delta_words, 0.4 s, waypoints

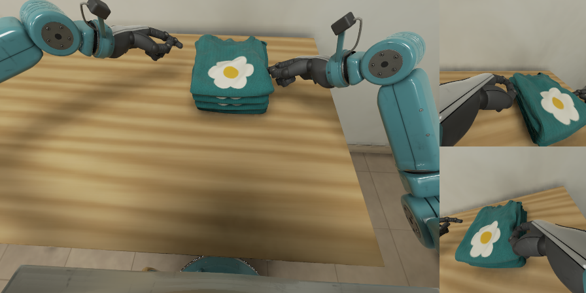R 110 332 360, -85 52 -9, 15 40 91, 0, tips 33 78 94, 28 110 122, 5 40 64. L -113 312 417, 76 64 -11, -4 -12 -99, 0, tips 33 -78 94, 28 -110 121, 5 -40 64. Base. Camera 1221, 0 86 51, 100 0 0

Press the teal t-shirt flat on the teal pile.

R right 8 up 5 tipaway 0t500500500i501500500m500500500 L right 0t500500501i500500500m500500500 B500500500
